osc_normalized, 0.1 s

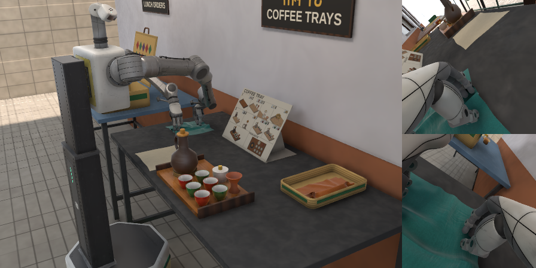R 659 137 15, 0 -6 -100, 24 97 -5, 10, tips 16 35 134, 25 60 133, 7 62 134, -11 43 70. L 496 150 16, 1 1 -100, 25 97 2, 35, tips 14 -25 134, 26 -77 135, 7 -76 135, -11 -44 72. Base. Camera -568 -1825 828, 50 79 -36, 84 -55 -4

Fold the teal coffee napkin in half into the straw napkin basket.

[0.001, -0.041, 0.006, -0.003, 0.002, -0.001, 0.38, -0.001, -0.032, 0.002, 0.000, 0.039, 0.000, 0.000, 0.035, 0.000, 0.000, 0.000, 0.000, 0.007, 0.002, 0.017, -0.008, 0.001, 0.002, 0.27, 0.000, 0.000, 0.000, 0.000, 0.000, 0.000, 0.000, 0.000, 0.000, 0.000, 0.000, 0.000, 0.000, 0.000, 0.000]
